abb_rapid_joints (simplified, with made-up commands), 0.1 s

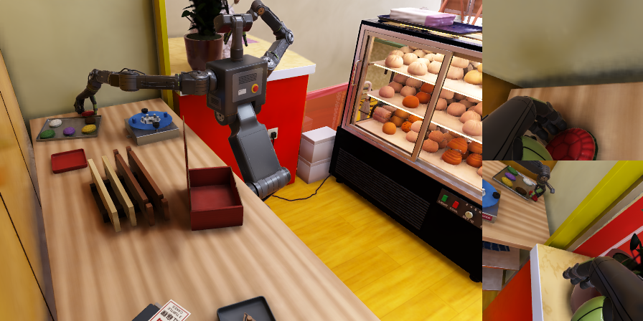R joints 126 63 -54 125 128 -93 34, 233 -170 357, 5 4 -100, 66 74 6, 96, tips 15 -12 123, 21 106 124, 4 106 125, -13 107 122, -28 104 102. L joints 98 61 -111 58 73 -58 36, 558 602 29, -17 12 -98, -82 -56 8, 64, tips 15 -6 125, 21 -85 125, 4 -86 125, -12 -86 121, -26 -83 111. Torso joints 424. Base. Camera -1308 1123 820, 64 -56 -52, -65 -76 3
T_ROB_R: MoveAbsJ [126.1,63.2,-53.8,125.4,128.3,-93.3,33.5], v10, fine, tool0;
T_ROB_R: g_MoveTo 96.0;
T_ROB_R: Set_thumb [15.0,-12.1,123.1];
T_ROB_R: Set_index [21.1,105.7,124.2];
T_ROB_R: Set_middle [4.0,106.3,125.3];
T_ROB_R: Set_ring [-12.5,106.7,121.6];
T_ROB_R: Set_little [-28.2,104.4,102.2];
T_ROB_L: MoveAbsJ [98.2,61.1,-110.8,57.9,72.7,-58.5,35.5], v10, fine, tool0;
T_ROB_L: g_MoveTo 64.1;
T_ROB_L: Set_thumb [15.4,-6.4,124.7];
T_ROB_L: Set_index [21.1,-84.7,125.2];
T_ROB_L: Set_middle [4.3,-86.4,125.4];
T_ROB_L: Set_ring [-12.4,-86.5,121.4];
T_ROB_L: Set_little [-26.3,-82.9,110.8];
Set_torso [424.3];
Set_base [0.0,0.0,0.0];

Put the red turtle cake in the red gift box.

T_ROB_R: Set_thumb [14.9,-12.0,123.1];
T_ROB_R: Set_ring [-12.6,106.7,121.6];
T_ROB_L: MoveAbsJ [97.7,61.1,-110.8,57.7,72.8,-58.0,35.6], v50, fine, tool0;
T_ROB_L: g_MoveTo 58.0;
T_ROB_L: Set_thumb [15.4,-9.3,124.7];
T_ROB_L: Set_index [21.1,-82.1,125.2];
T_ROB_L: Set_middle [4.3,-82.0,125.4];
T_ROB_L: Set_ring [-12.4,-82.1,121.4];
T_ROB_L: Set_little [-27.1,-85.5,109.3];
Set_base [-0.2,0.0,0.0];
